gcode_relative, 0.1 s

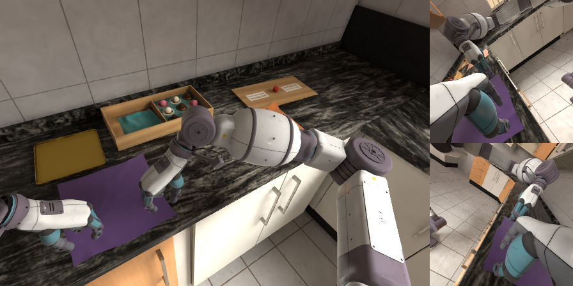R 601 -92 60, -1 1 -100, -7 100 1, 21, tips 21 29 153, 22 87 155, 8 54 93. L 590 120 60, 1 0 -100, -7 100 0, 21, tips 21 -29 153, 22 -87 155, 9 -54 93. Base. Camera 226 -8 662, 61 -38 -70, -47 -88 7

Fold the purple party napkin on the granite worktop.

T1 G91 G1 X-0.4 Y0.9 Z-3.1 A0.0 B0.0 C0.0 S21.5
T2 G91 G1 X-0.8 Y0.6 Z-3.1 A0.0 B0.0 C0.0 S21.4
